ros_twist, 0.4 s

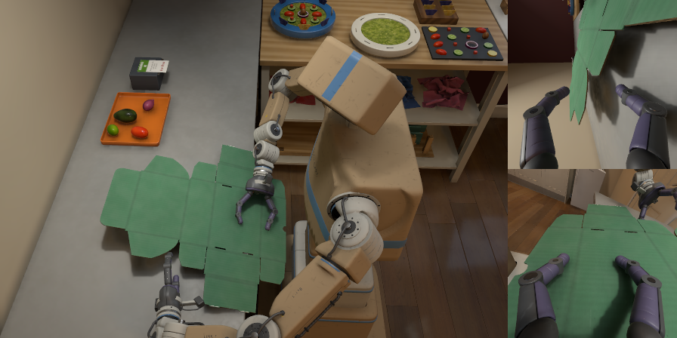R 267 17 10, 12 93 -36, 95 1 32, 72, tips 0 -44 146, 0 44 147. L 479 219 69, 12 -96 -24, -10 23 -97, 72, tips 0 44 146, 0 -44 147. Base. Camera 225 843 1219, 3 -65 -76, -100 -5 0

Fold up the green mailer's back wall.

right_twist: {linear: {x: 0.000, y: -0.001, z: 0.001}, angular: {x: 0.00, y: -0.02, z: 0.00}}
right_gripper: {position: 0.073}
right_thumb: {thumb_x: 0.000, thumb_y: 0.000, thumb_z: -0.003}
right_index: {index_x: 0.000, index_y: 0.000, index_z: 0.000}
left_twist: {linear: {x: -0.008, y: -0.130, z: 0.001}, angular: {x: 0.00, y: -0.19, z: -0.27}}
left_gripper: {position: 0.072}
left_thumb: {thumb_x: 0.000, thumb_y: 0.000, thumb_z: 0.000}
left_index: {index_x: 0.000, index_y: 0.000, index_z: 0.000}
cmd_vel: {linear: {x: 0.000, y: 0.000}, angular: {z: 0.000}}
